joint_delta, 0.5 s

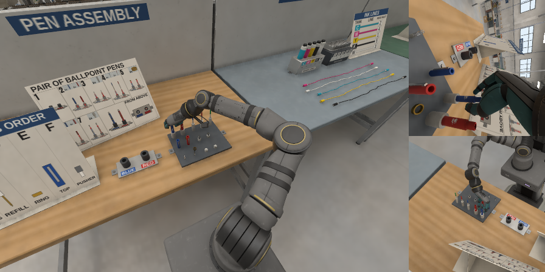R joints 69 68 86 97 -31 43 -91, 555 15 84, 51 8 -86, 1 99 10, 14, tips 12 21 104, 13 58 105, 5 37 63. Torso joints 494. Base. Camera 11 124 614, 60 -29 -74, -44 -90 0

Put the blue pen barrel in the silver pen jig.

R499501499498500501499494t500505500i500495500m500500500 B500500500
